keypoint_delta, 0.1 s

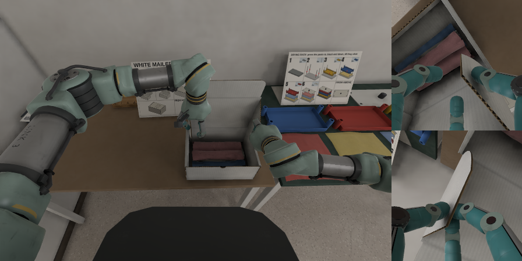R 221 477 412, 4 50 87, -100 0 5, 4, tips 0 -17 144, 4 -4 145, -6 -3 145. L 0 475 411, -1 100 9, -100 -1 9, 40, tips 0 28 146, 24 -14 147, -24 -14 146. Base. Head 0 50. Camera 725, 0 77 64, 100 0 0

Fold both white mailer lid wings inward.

R500514490517488506484488508t500514493i473490480m527491480 L501508489503498509493499506t500499500i500500500m500501500 B500500500
